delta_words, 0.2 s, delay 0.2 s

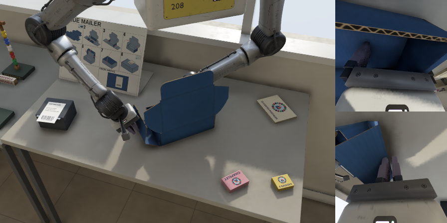R -148 932 895, 39 90 18, -82 43 -37, 9. L 101 977 1010, 11 99 5, 91 -12 40, 93. Base. Camera 1778, -1 69 73, 100 2 0

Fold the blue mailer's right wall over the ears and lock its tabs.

R right 43 up 24 away 18 tipnear 2 tipleft 4 open 43 L down 6 tipright 1 open 1 B500500500
